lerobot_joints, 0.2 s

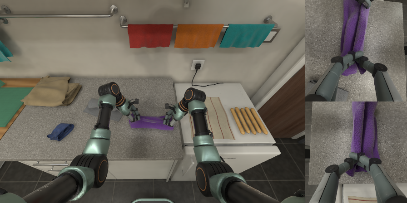R joints 22 -7 81 22 -102 8, 526 -77 208, -3 47 -88, 100 0 -4, 0, tips 0 -4 144, 12 -8 142, -12 8 146. L joints 26 -6 77 22 -103 8, 547 86 221, -3 -45 -89, -100 0 4, 0, tips 0 4 144, 12 9 141, -12 -7 147. Torso joints 871. Base. Head 0 50. Camera 132 0 868, 64 0 -77, 0 -100 0
{"right_j1.pos": 21.8, "right_j2.pos": -7.2, "right_j3.pos": 80.8, "right_j4.pos": 22.1, "right_j5.pos": -102.3, "right_j6.pos": 8.0, "right_grip.pos": 0, "right_thumb_x.pos": 0.0, "right_thumb_y.pos": -3.5, "right_thumb_z.pos": 144.4, "right_index_x.pos": 11.5, "right_index_y.pos": -7.8, "right_index_z.pos": 142.1, "right_middle_x.pos": -11.5, "right_middle_y.pos": 7.8, "right_middle_z.pos": 146.1, "left_j1.pos": 26.1, "left_j2.pos": -6.2, "left_j3.pos": 77.1, "left_j4.pos": 22.1, "left_j5.pos": -102.9, "left_j6.pos": 8.1, "left_grip.pos": 0, "left_thumb_x.pos": 0.0, "left_thumb_y.pos": 4.2, "left_thumb_z.pos": 144.3, "left_index_x.pos": 11.5, "left_index_y.pos": 8.8, "left_index_z.pos": 141.4, "left_middle_x.pos": -11.5, "left_middle_y.pos": -6.7, "left_middle_z.pos": 146.8, "t1.pos": 871.4, "forward.pos": 0.0, "left.pos": 0.0, "turn_left.pos": 0.0, "pan.pos": -0.1, "tilt.pos": 50.3}

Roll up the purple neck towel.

{"right_j1.pos": 22.0, "right_j2.pos": -7.1, "right_j3.pos": 79.5, "right_j4.pos": 22.0, "right_j5.pos": -100.1, "right_j6.pos": 6.9, "right_grip.pos": 0, "right_thumb_x.pos": 0.0, "right_thumb_y.pos": 23.2, "right_thumb_z.pos": 125.8, "right_index_x.pos": 11.5, "right_index_y.pos": -20.4, "right_index_z.pos": 133.9, "right_middle_x.pos": -11.5, "right_middle_y.pos": -16.0, "right_middle_z.pos": 133.8, "left_j1.pos": 26.9, "left_j2.pos": -6.1, "left_j3.pos": 74.9, "left_j4.pos": 22.0, "left_j5.pos": -100.3, "left_j6.pos": 6.9, "left_grip.pos": 0, "left_thumb_x.pos": 0.0, "left_thumb_y.pos": -23.2, "left_thumb_z.pos": 125.6, "left_index_x.pos": 11.5, "left_index_y.pos": 20.6, "left_index_z.pos": 133.4, "left_middle_x.pos": -11.5, "left_middle_y.pos": 19.4, "left_middle_z.pos": 133.1, "t1.pos": 871.4, "forward.pos": 0.0, "left.pos": 0.1, "turn_left.pos": 0.0, "pan.pos": -0.1, "tilt.pos": 50.2}
